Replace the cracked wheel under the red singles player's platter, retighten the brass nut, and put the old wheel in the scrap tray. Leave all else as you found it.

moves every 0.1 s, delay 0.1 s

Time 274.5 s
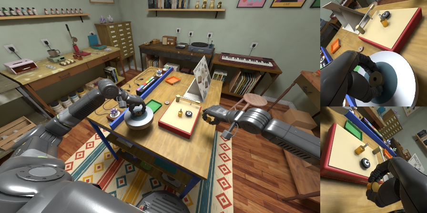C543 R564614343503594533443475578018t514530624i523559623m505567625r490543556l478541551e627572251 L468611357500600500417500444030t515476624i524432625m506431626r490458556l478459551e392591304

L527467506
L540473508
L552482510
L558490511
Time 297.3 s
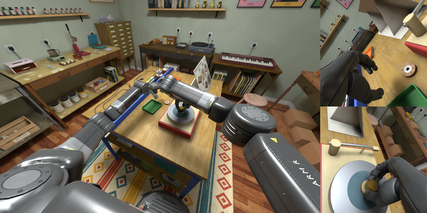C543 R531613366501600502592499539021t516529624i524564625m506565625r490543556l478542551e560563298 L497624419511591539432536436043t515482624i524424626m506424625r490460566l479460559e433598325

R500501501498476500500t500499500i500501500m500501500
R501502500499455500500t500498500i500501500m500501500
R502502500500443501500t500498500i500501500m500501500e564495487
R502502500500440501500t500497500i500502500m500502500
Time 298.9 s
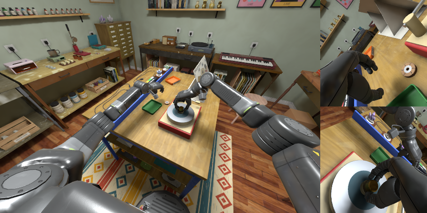C543 R531613366500600499405500531028t515526624i524569626m506569626r490540565l479539558e583569292 L496624419511591539432536436043t515482624i524424626m506424625r490460566l479460559e433598325

R503502503500514499500t500502500i500499500m500499500e527496490
R503502502500533500500t500506498i499498499m500499498r500501499
R502502501500543500500t500511497i499496499m500496498r500500497l501501498
R501501502500544501500t501513496i499494498m500493497
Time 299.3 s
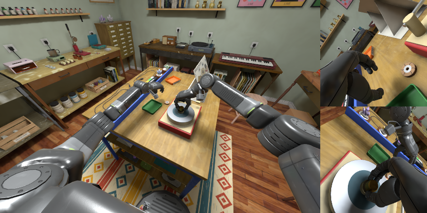C543 R531612366500600500415500552022t515529624i524565625m506567625r490540565l478539559e587568291 L496624419511591539432536436043t515482624i524424626m506424625r490460566l479460559e433598325

R500501502500542500500t502511497i499493498r500500497l501501497
R500501501500543500500t502512497i499492498m499491497r500500497e511497494
R501501501500547500500r500500497l500500498e501510498
R501501502500550501500r500500497l500500498
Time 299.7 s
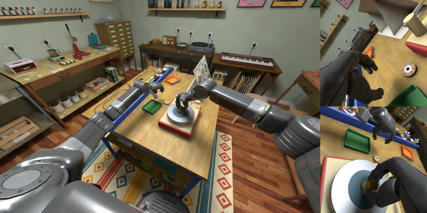C543 R531613366501600500458501591020t514530624i524565625m506566625r490540562l479540556e594565288 L496624419511591539432536436043t515482624i524424626m506424625r490460566l479460559e433598325

R501501502500555500500t502511497r500500497l500500498
R501501502500558500500
R501501502500561499500r500501498l500501498
R500502502499561500500e450490518
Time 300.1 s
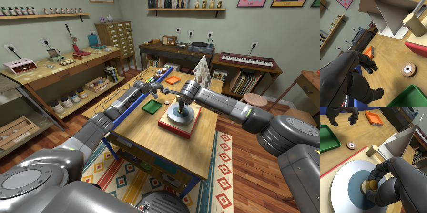C543 R531613366499600500532500595020t515530624i524565626m506566625r491540559l479540553e586568291 L496624419511591539432536436043t515482624i524424626m506424625r490460566l479460559e433598325

R500501502499561500500e443485517
R500501501499557499500t500509498i499494498m500494498l500500499e442482513
R500501501499538499500t500503499i500498499m500498499l500499500
R500501501499513499500t500499500i500501500m500501500l500500501
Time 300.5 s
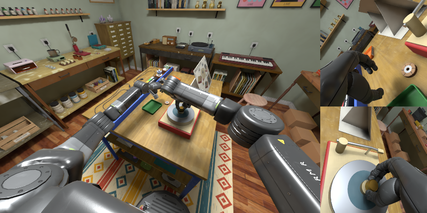C543 R531613366500600501590500544021t515529624i524565625m506566625r491541557l479541552e565564298 L497624419511591539432536436043t515482624i524424626m506424625r490460566l479460559e433598325

R501501500499480500500i500501500m500501500e528493497
R502501500499456500500t500498500i500502500m500501500
R503502500499443500500t500498500i500502500m500502500
R501502500499439500500t500497500i500503500m500503500e560495483
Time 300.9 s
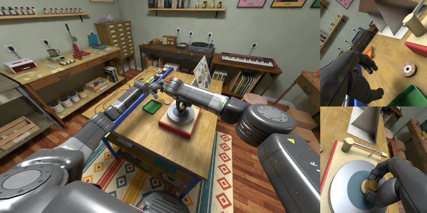C543 R531613366500600500571499571025t516527624i524567626m506568625r491541557l478541553e569562297 L497624419511591539432536436043t515482624i524424626m506424625r490460566l479460559e433598325

R500502501499439501500m500501500
R500502501499440501500r500500502l501499502e545498481
R501502502500445501500t500499500r500499506l500499504e535495484
R502501502500451501500m501500500l500499504
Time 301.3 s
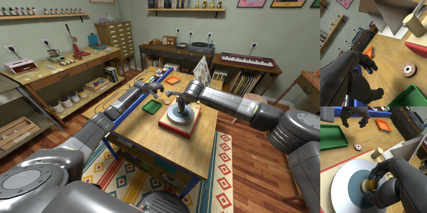C543 R531613366501600500495500600029t516525624i524570626m506569625r491541559l479540554e589563291 L496624420511591539432536436043t515482624i524424626m506424625r490460566l479460559e433598325

R501501503500455501500i499500500r499500504l500499504
R501501503500457501500l500500502
R501502503500457501500r500500502
R502501504500457500500
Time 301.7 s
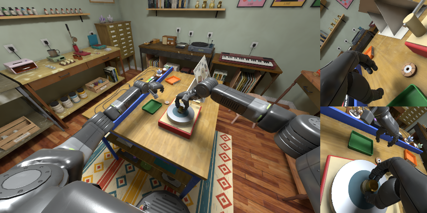C543 R531612366500600500439500579030t515525624i523570626m507569625r490540564l478539558e594564288 L496624419511591539432536436043t515482624i524424626m506424625r490460566l479460559e433597325

R502502504500456500500t500499500r500500501
R502502505501455500500t500501500i500498500m500498500r500500501l501500501
R502502505501467500500t500504500i500495500m500495500
R502501505501486500500i500495500m500495500
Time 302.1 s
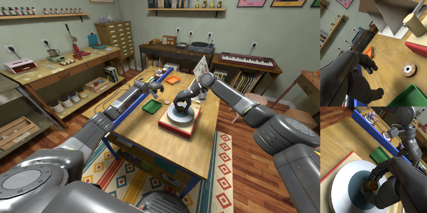C543 R531613366500600500405500531028t515525624i523569626m507568625r490540566l479539559e584569292 L496624419511591539432536436043t515482624i524424626m506424625r490460566l479460559e433597325

R503501503500512499500t499499500i500497500m500498500e524494492
R503501502500532500500t499503499i500499499m500499499r500500499
R503502501500543500500t500508498i500498499m499497498r500500497l500500498
R502502501500544501500t501513497i499495498m499494497
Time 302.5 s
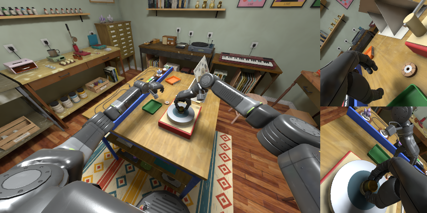C543 R531613366500600500414500550024t515527624i524565625m507567626r490540565l479539559e586568291 L497624419511591539432536436043t515482624i524424626m506424625r490460566l479460559e433598325

R501502502500542501500i499494498m499493497r500500497l501500497
R501502502500542500500r500500497
R501502502500544500500i499493499m500492498r500500497l501500498
R501501502500545500500r500500497l500500498
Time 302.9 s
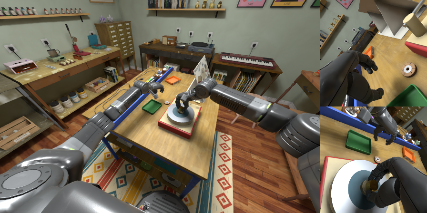C543 R531613366500600500456500590021t515530623i523565625m506567625r490540562l479540556e594563288 L496624419511591539432536436043t515482624i524424626m506424625r490460566l479460559e433598325

R501501501500548500500r500500497l500500498
R501502501500554500500
R501502502500559499500i499493498r500501498l500501498
R501502502500561499500e452496518
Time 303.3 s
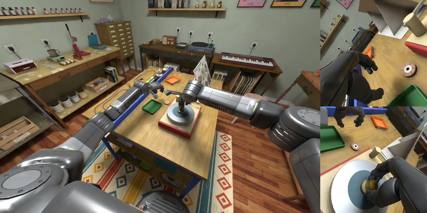C543 R531613366499600500523500597021t515530623i523565626m506567626r491540559l479540554e588560291 L496624419511591539432536436043t515482624i524424626m506424625r490460566l479460559e433598325

R501502501499561499500
R501502501499561500500t500510497r499501499l500501499
R500502501499546500500
R500502500499525499500
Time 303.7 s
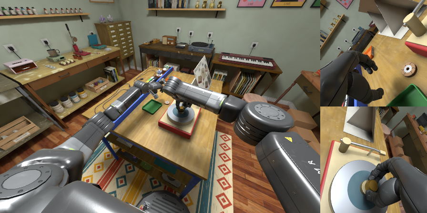C543 R531613366499600501587500550021t516529624i523564625m506566625r490541557l479541552e567561297 L497624419511591539432536436043t515482624i524424626m506424625r490460566l479460559e433598324

Rr500502499l500501499
hold
hold
R501501502500500500500
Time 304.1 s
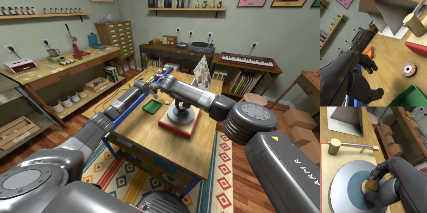C543 R531613366500600501592500538021t516529624i524565625m506566625r490543556l478542551e560562298 L497624419511591539432536436043t515482624i524424626m506424625r490460566l479460559e433598324

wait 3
R501502502500500500500
Rt499511497
hold
hold
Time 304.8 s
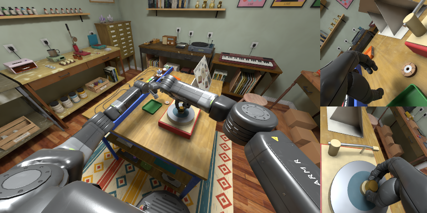C543 R531613366500600502592499538021t515529624i523564625m506565625r490543556l478542551e560562298 L497624419511591539432536436043t515482624i524424626m506424625r490460566l479460559e433598325

R500502501499499500500t499510498i499495499m500494498
R500502500498495501500t499505499i500498499m500497499
R500502500498476501500t500499500i500500499m500501500
R500502500499455500500i500501500
R501502500499442500500t500498500i500501500m500501500e563492487
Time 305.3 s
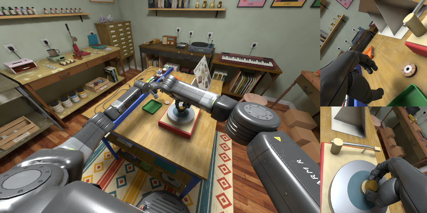C543 R531613366500600500588500548023t516529624i524565625m506567626r490543556l478542551e564562298 L497624419511591539432536436043t515482624i524424626m506424625r490460566l479460559e433598324

R502502500499440501500t500497500i500502500m500502500
R501502501499439501500
R500502501500441501500e545498481
R500501502501445501500t500501500e536493483
